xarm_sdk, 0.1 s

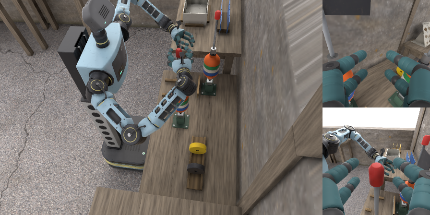R 428 -17 1261, -25 96 -12, 97 26 1, 54, tips 19 -35 131, 19 35 131, -19 37 131, -19 -38 131. L 450 254 1061, 74 -65 -18, -64 -76 11, 30, tips 19 23 131, 19 -23 131, -19 -23 131, -19 23 131. Base. Camera 556 -884 2125, -16 53 -83, 98 16 -8
right.set_servo_cartesian([428.4, -16.5, 1260.9, 177.5, -83.0, 107.3])
right.set_gripper_position(412)
right.move_thumb(18.7, -35.4, 130.9)
right.move_index(18.6, 35.0, 131.0)
right.move_middle(-18.6, 37.3, 130.7)
right.move_ring(-18.6, -37.9, 130.8)
left.set_servo_cartesian([449.8, 254.0, 1061.4, 148.6, -78.2, -9.2])
left.set_gripper_position(231)
left.move_thumb(18.6, 23.3, 130.7)
left.move_index(18.6, -23.3, 131.0)
left.move_middle(-18.6, -23.3, 130.9)
left.move_ring(-18.6, 23.1, 130.7)
base.move(0.0, 0.0, 0.0)

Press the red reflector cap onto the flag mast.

right.set_servo_cartesian([441.6, -64.2, 1270.4, 178.2, -83.0, 106.7])
right.set_gripper_position(455)
right.move_thumb(18.7, -38.1, 130.9)
right.move_index(18.6, 38.0, 130.8)
right.move_middle(-18.6, 38.3, 130.8)
right.move_ring(-18.6, -38.7, 130.9)
left.set_servo_cartesian([450.0, 253.8, 1061.2, 148.5, -78.1, -9.1])
left.set_gripper_position(233)
left.move_thumb(18.6, 23.6, 130.7)
left.move_index(18.6, -23.2, 131.1)
left.move_middle(-18.6, -23.8, 130.2)
left.move_ring(-18.6, 23.2, 130.6)
